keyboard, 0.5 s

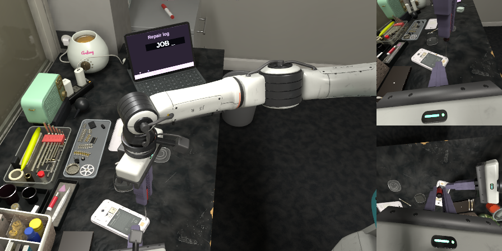R -101 699 472, -4 100 0, -33 -2 -94, 17. L -126 793 430, -13 58 80, 99 0 16, 0. Camera 819, 0 71 71, 100 0 0

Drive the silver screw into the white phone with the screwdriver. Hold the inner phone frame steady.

R> f1 k2 e58 x17
